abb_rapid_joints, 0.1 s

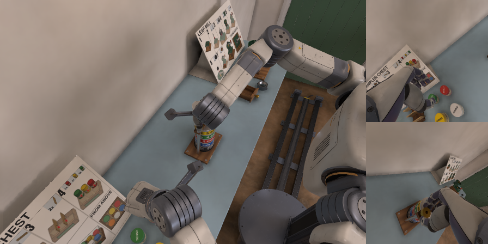R joints 111 -12 -96 73 -92 114 -44, 502 103 1063, 0 0 -100, 54 -84 0, 24, tips 15 28 124, 21 66 125, 3 67 125, -12 62 122, -28 64 110. L joints 104 86 -85 115 82 -74 28, 490 404 1067, 0 0 -100, -100 5 0, 41, tips 15 -19 124, 21 -74 125, 4 -75 125, -13 -75 122, -28 -77 110. Torso joints 655. Base. Camera 311 505 1657, 33 -52 -79, -87 -50 -3
T_ROB_R: MoveAbsJ [111.1,-12.1,-96.1,73.1,-92.0,114.2,-43.9], vmax, fine, tool0;
T_ROB_R: g_MoveTo 23.8;
T_ROB_R: Set_thumb [14.9,27.7,124.1];
T_ROB_R: Set_index [21.1,66.0,125.3];
T_ROB_R: Set_middle [3.2,67.0,125.4];
T_ROB_R: Set_ring [-12.1,62.2,122.0];
T_ROB_R: Set_little [-27.9,64.4,109.6];
T_ROB_L: MoveAbsJ [104.1,85.7,-85.2,115.1,82.0,-73.8,28.0], vmax, fine, tool0;
T_ROB_L: g_MoveTo 40.6;
T_ROB_L: Set_thumb [14.9,-18.9,124.2];
T_ROB_L: Set_index [21.1,-74.4,125.2];
T_ROB_L: Set_middle [3.8,-74.6,125.4];
T_ROB_L: Set_ring [-13.0,-75.2,121.7];
T_ROB_L: Set_little [-27.9,-76.6,109.6];
Set_torso [654.9];
Set_base [0.0,0.0,0.0];

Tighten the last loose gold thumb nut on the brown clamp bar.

T_ROB_R: MoveAbsJ [111.0,-12.3,-96.1,72.6,-91.6,114.5,-43.4], vmax, fine, tool0;
T_ROB_R: g_MoveTo 27.3;
T_ROB_R: Set_thumb [14.9,26.6,124.0];
T_ROB_R: Set_index [21.1,68.9,125.3];
T_ROB_R: Set_middle [3.2,68.6,125.3];
T_ROB_R: Set_ring [-12.1,66.1,122.0];
T_ROB_R: Set_little [-27.9,66.3,109.6];
T_ROB_L: MoveAbsJ [104.1,85.7,-85.2,115.0,82.1,-73.8,28.0], vmax, fine, tool0;
T_ROB_L: g_MoveTo 40.5;
T_ROB_L: Set_thumb [14.9,-18.6,124.1];
T_ROB_L: Set_index [21.2,-74.3,125.2];
T_ROB_L: Set_middle [3.9,-75.0,125.3];
T_ROB_L: Set_ring [-12.9,-75.3,121.6];
T_ROB_L: Set_little [-28.2,-76.8,109.5];
Set_base [0.0,-0.1,0.0];
